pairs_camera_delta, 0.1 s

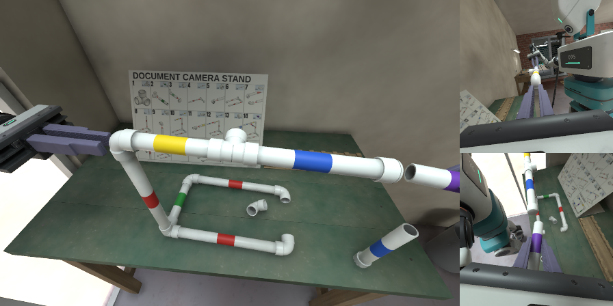R 310 38 236, -59 54 59, 37 -48 80, 26. L -213 -16 298, 99 11 -11, -16 69 -71, 12. Base. Head -10 44. Camera 538, 0 -72 -69

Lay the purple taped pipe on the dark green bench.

R: position x=-3 y=-4 z=-3 rotation rx=+6.5 ry=-4.7 rz=-4.5 grip=-26 | L: position x=+0 y=+0 z=+0 | base forward=+0 left=+0 turn_left=+0.0
